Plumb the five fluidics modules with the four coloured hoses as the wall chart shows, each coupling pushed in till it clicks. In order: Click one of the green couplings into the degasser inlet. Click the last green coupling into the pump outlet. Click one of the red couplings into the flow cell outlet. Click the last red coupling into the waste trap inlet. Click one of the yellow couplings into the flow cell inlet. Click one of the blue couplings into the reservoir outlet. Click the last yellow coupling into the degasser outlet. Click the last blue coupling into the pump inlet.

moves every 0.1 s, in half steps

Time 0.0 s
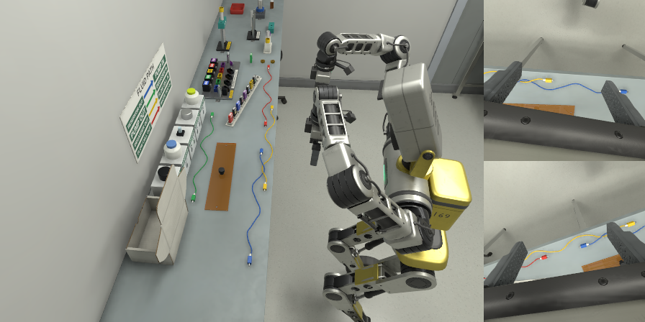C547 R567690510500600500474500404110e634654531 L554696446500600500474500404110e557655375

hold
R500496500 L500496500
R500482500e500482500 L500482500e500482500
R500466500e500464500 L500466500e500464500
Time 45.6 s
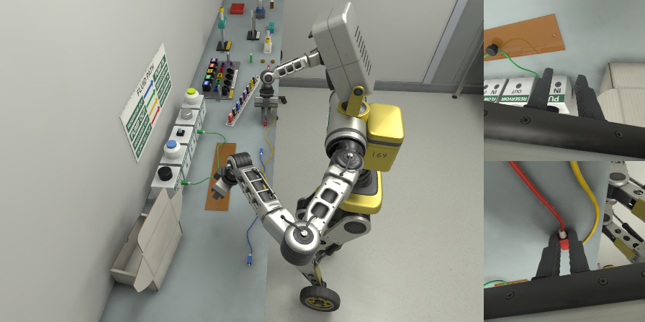C547 R521763562496591458600500491013e591693599 L473727429464590522448500414032e529683355

hold
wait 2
R500486498
R498468492500504500500
R494450468500514500500
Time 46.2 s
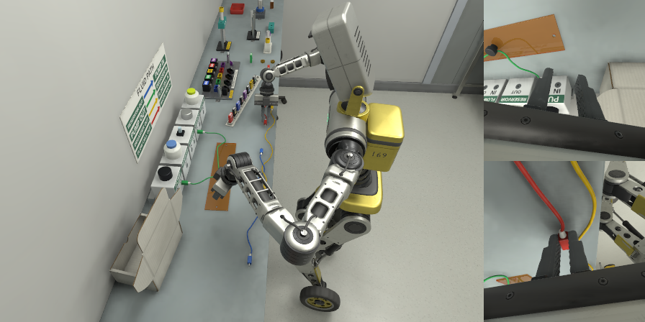C547 R521759561495591458599500489013e592692599 L472728429464591522449500414032e529683355

R490444440500526500500
R482452420500534500500
R476470410498536500500e470494498
R468480406498538500500
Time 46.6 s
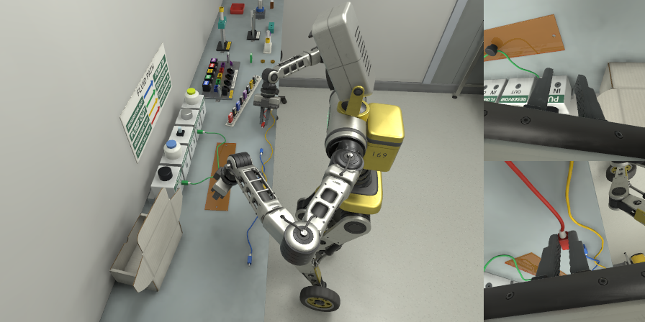C547 R517750544485591461594500465013e590691599 L472728429464591522449500414032e529683355

R466486404498538500500
R464488404500540500500
R462490406500540500500
R460490412498540500500e412506472
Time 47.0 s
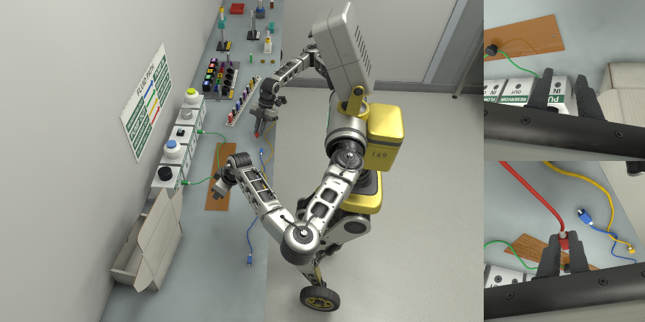C547 R509747523474591467580501440013e574692595 L472728429464591522449500414032e529683355

R458490420498540500500e410504464
R454488434498540500500e416502460
R448486448498540500500
R442484466500538500500
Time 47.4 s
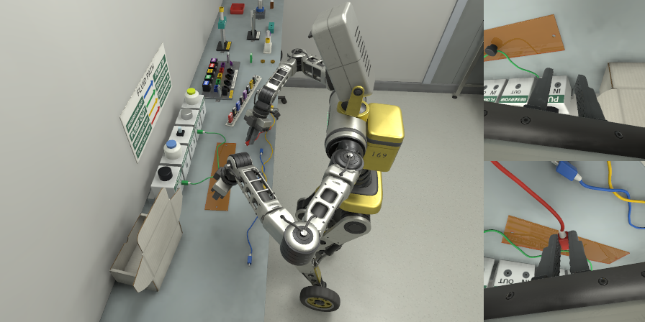C547 R500745511467591474562500422013e556693587 L472728429464591522449500414032e529683355

R434480482500538500500
R428476502498540500500
R424476518498540500500
R420474532500538500500
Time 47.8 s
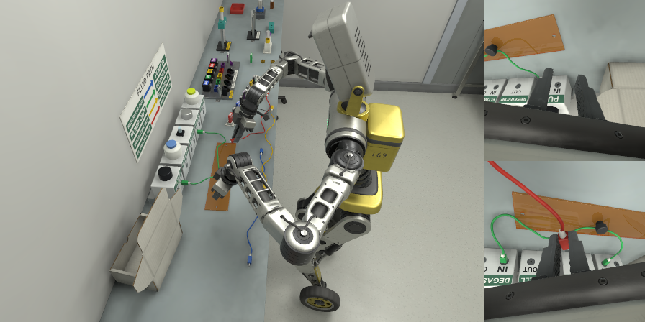C547 R483740511460591485533499406013e546692579 L472728429464591522449500414032e529683355

R416474542502538500500e474480478
R414476548500538502500e474480476 Le502496498
R416480550500538502500
R418486550500536500500
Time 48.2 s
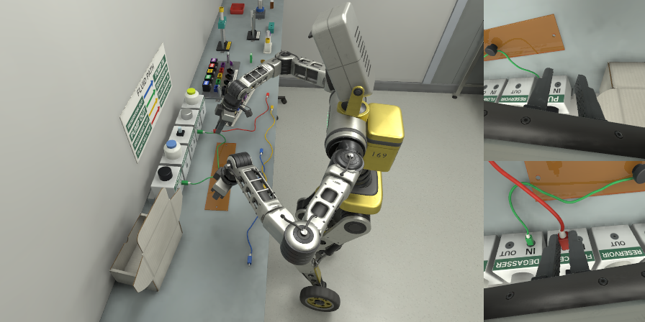C547 R467735519458591496509500400013e540688573 L472727429464591522449500414032e529683355

R424492548500534500500
R442498538500526502500
R464500526502518502500
R484502512
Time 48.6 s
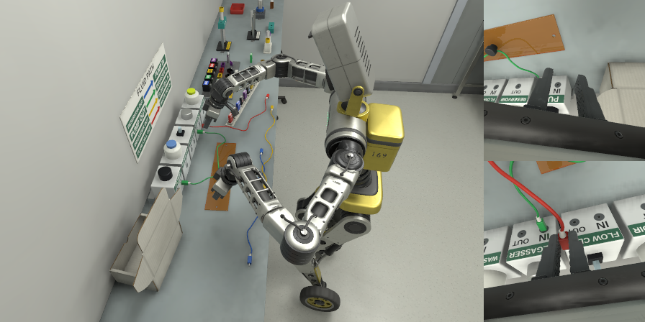C547 R454735528458590505488500401013e536688567 L472728429464591522449500414032e529683355

hold
R500500500
hold
R500502500
R498514498
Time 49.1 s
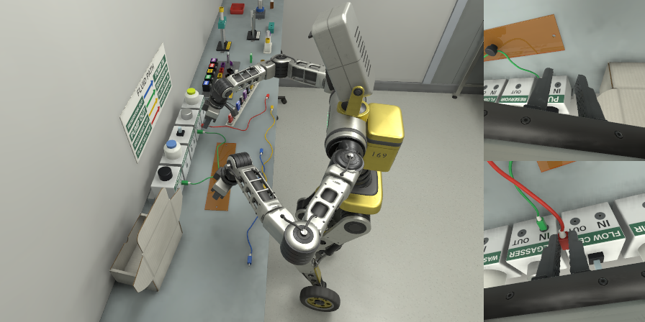C547 R453735528457590505488500401013e535688567 L472728429464591522449500414032e529683355

R496530494
R492552488
R490570484e490526482
R486574482
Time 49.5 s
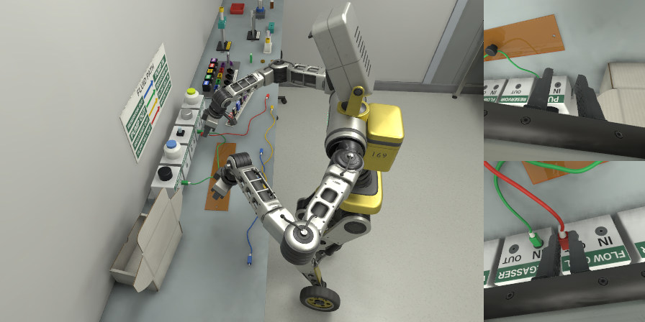C547 R452747525458591505488500401013e534693564 L472728429464591522449500414032e529683355

R484566486
R480542492
R476518500
R474502502
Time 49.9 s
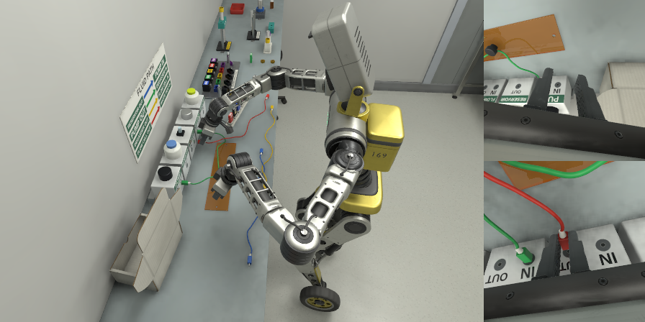C547 R447755524458590505488500401013e532697559 L472728429464591522449500414032e529683355

R474500502500500502500
R474500504500500504500
R470502504500500506500
R464502506500500508500
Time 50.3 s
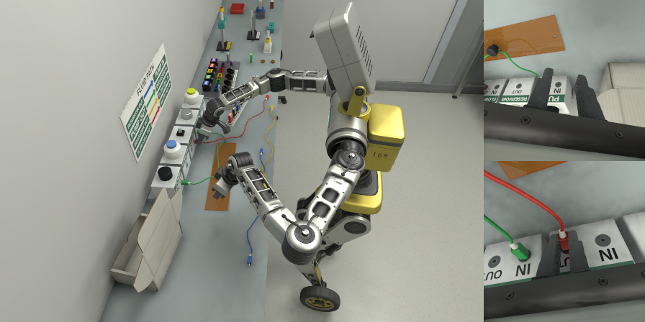C547 R444755524457590505488500401013e530698555 L473727429464590522448500414032e529683355

R460502506500500510500
R466502506
hold
hold
hold
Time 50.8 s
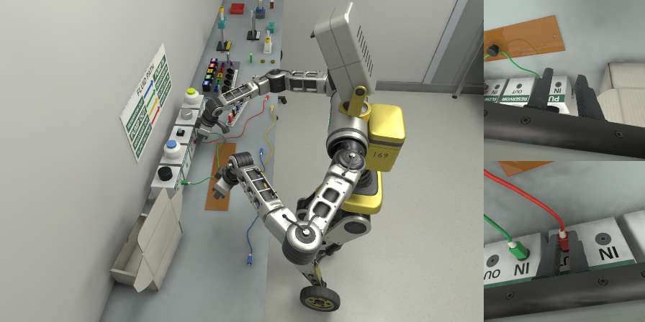C547 R443755524458591505488500401013e529698554 L473727429463590522448500414032e529683355

R474502504500500508500
R484502504500500506500
R490502502500500504500
R496500500
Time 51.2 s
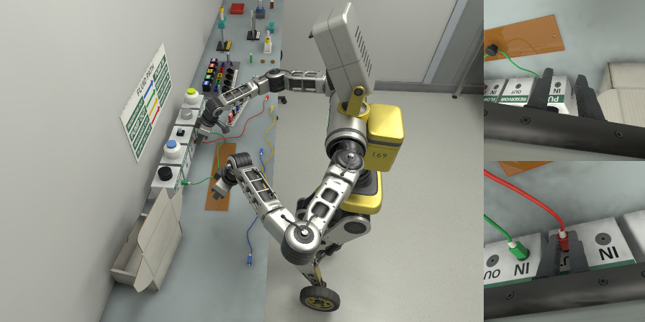C547 R443755524458591505488500401013e530698555 L473727429464591522449500414032e529683355

R500500500500500502500
R502500500
hold
R504500500
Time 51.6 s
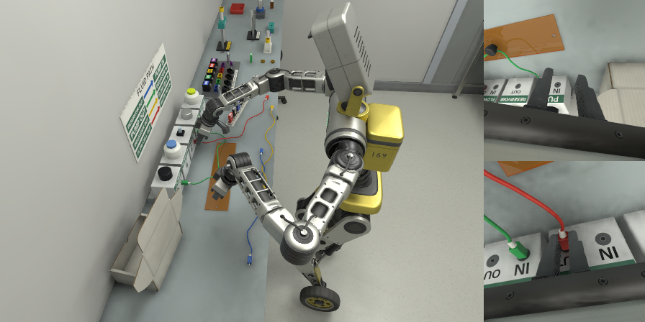C547 R443755524457590505488500401013e530698556 L472728429464591522449500414032e529683355

hold
R504500500
R504500500500500498519
hold
